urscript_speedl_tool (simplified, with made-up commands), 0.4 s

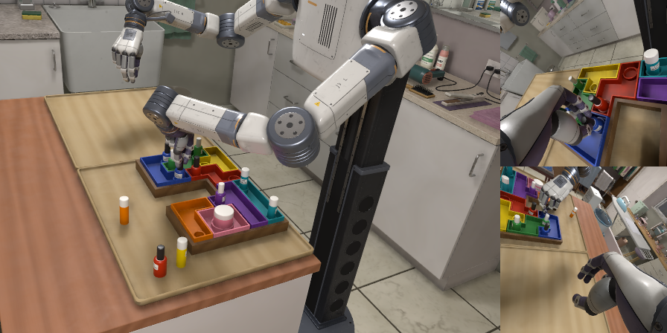R -299 517 1392, 0 100 0, -14 0 -99, 28, tips 15 25 124, 24 69 125, 6 69 125, -10 40 66, -21 39 60. L -110 628 1097, -3 100 2, -27 1 -96, 8, tips 15 -34 124, 24 -57 125, 7 -57 125, -10 -43 56, -22 -42 51. Base. Camera 715, 6 49 87, 99 -12 0

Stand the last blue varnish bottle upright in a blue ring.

right: speedl(in_tool([0.000, 0.000, 0.000, 0.00, 0.00, 0.00]), a=5)
right: rq_move(180)
right: set_thumb([0.000, 0.000, 0.000])
right: set_index([0.000, 0.000, 0.000])
right: set_middle([0.000, 0.000, 0.000])
right: set_ring([0.000, 0.000, 0.000])
right: set_little([0.000, 0.000, 0.000])
left: speedl(in_tool([0.000, -0.001, -0.009, 0.00, 0.00, 0.00]), a=5)
left: rq_move(227)
left: set_thumb([0.000, 0.027, 0.005])
left: set_index([0.002, -0.016, 0.002])
left: set_middle([0.001, -0.018, 0.005])
left: set_ring([0.000, 0.000, 0.000])
left: set_little([0.000, 0.000, 0.000])
set_base([0.000, 0.000, 0.000])
